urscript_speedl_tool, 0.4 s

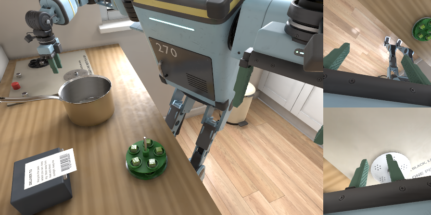R -479 442 818, 0 100 1, -4 -1 100, 38. L 172 203 226, 0 100 0, -74 0 67, 110. Base. Camera 506, -1 64 77, 100 1 0

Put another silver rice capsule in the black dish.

speedl(in_tool([-0.144, -0.137, 0.001, 0.00, 0.00, 0.00]), a=5) # right
rq_move(166) # right
speedl(in_tool([0.000, 0.000, 0.000, 0.00, 0.00, 0.00]), a=5) # left
rq_move(0) # left
set_base([0.000, 0.000, 0.000])
